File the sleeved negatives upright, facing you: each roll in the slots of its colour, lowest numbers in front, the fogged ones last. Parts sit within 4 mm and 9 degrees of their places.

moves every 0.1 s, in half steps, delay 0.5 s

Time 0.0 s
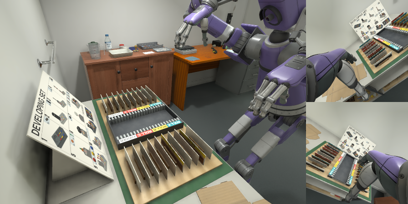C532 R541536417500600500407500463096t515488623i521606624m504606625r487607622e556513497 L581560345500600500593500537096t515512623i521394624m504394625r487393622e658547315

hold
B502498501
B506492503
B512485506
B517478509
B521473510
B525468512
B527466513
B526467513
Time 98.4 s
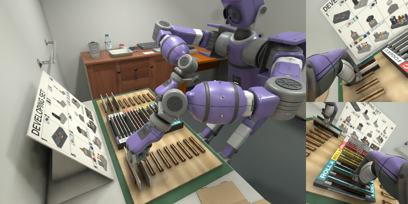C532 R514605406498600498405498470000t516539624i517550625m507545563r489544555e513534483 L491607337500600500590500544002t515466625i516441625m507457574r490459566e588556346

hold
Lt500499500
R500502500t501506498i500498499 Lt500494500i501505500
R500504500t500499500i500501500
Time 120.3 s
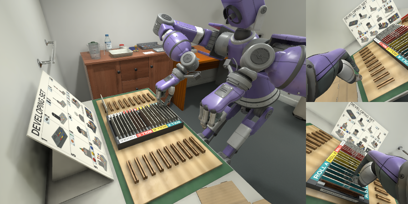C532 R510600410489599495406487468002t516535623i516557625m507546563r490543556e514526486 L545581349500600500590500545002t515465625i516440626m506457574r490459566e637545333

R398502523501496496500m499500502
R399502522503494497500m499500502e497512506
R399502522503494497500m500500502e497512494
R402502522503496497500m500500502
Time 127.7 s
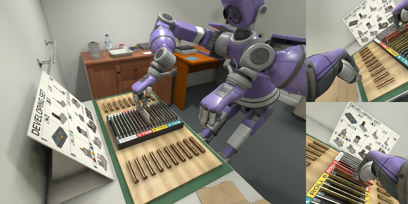C532 R490596395498599490408494462000t515542624i516554625m507545563r490543556e515526482 L544581349500600500590500545002t515465625i516440626m506457574r490459566e637544333

R504520493512500505500
R505518491509500505500
R503514494507500504500
hold
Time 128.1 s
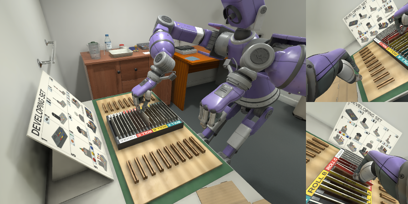C532 R489601396498599490408494462000t515542624i517554625m507545563r490543556e515528482 L544581349500600500590500545002t515465625i516440626m506457574r490459566e637544333

R501502499
hold
hold
R501502499t501508497i502491496
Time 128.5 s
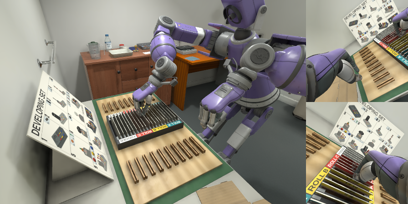C532 R490605395495600496408494462000t515542624i517554625m507545563r490543556e516529477 L544581349500600500590500545002t515465625i516440626m506457574r490459566e637544333

R500504500t500503499i500497499
Rt500499500i500501500
Rt500498500
Rt500497500i500501500
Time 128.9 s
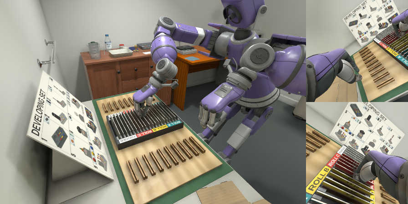C532 R490605395494600498408494462000t515543624i517554625m507545563r490543556e516530476 L544581349500600500590500545002t515465625i516440626m506457574r490459566e637544333

Rt500496500i500502499
R501496501t499492501i499504500m500500502r500499502
R501488501t500490501i499505500m500501504r500499505
R501468514t500488501i499505500m500499505r500497506
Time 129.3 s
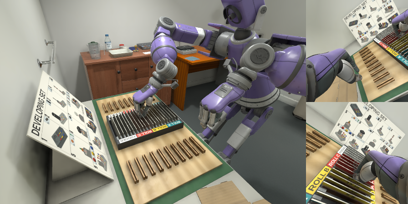C532 R490606394494600497408494462000t515542624i516556626m507545563r490543556e516530476 L544581349500600500590500545002t515465625i516440626m506457574r490459566e637544333

R500452530t500488501i499504500m500498507r500498506
R500450535t499491501i499500500r500499505
R499460531t499500500i500497500m500499505r500500504e503470532
R498478517t500504500
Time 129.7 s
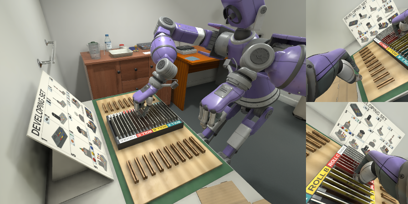C532 R490605395494600497408494462000t515541623i516559625m507545564r490542557e516530476 L544581349500600500590500545002t515465625i516440626m506457574r490459566e637544333

hold
hold
hold
Rt500501500
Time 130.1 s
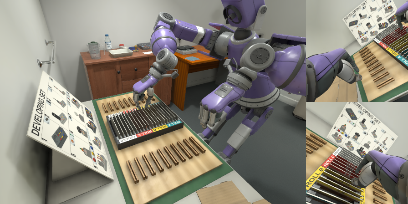C532 R490595401494600497408494462008t515529624i515562625m507543572r490540565e516523484 L545581349500600500590500545002t515465625i516440626m506457574r490459566e637544333

R500500503t500497500i500504500 Lt500502500i500499500
R498496520501498499500t500491500i499509500 Lt500508500i499493500
R496490543t500485500i499514500 Lt500513500i499488500
R496486570501498499500t500485500i500514500 Lt500516500i499483500
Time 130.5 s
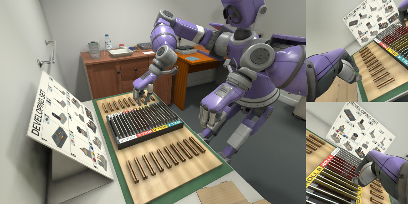C532 R490595402494600497408494462003t515534624i516560625m507543574r490540566e516522484 L544581349500600500590500545002t515465625i516440626m506457574r490459566e637544333

R496482585501498499500i500510500m499500501e503482586 Li500488500
R495478601501498496500e508486604
R495478606501498496500e509510619
R494478611503496497500e513528623
R494480608503496497500e521536619
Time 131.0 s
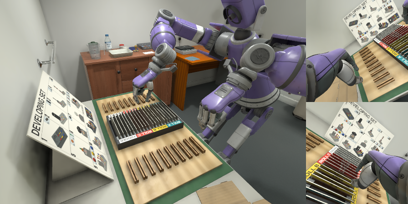C532 R489593408495600498408495461019t515523624i515571625m507543574r490540566e516522489 L544581349500600500590500545016t515475625i515432626m506457574r490459566e637544333

R494478611
R495478609501498496500e542536611
R495478601e544542597
R494482589503498497500
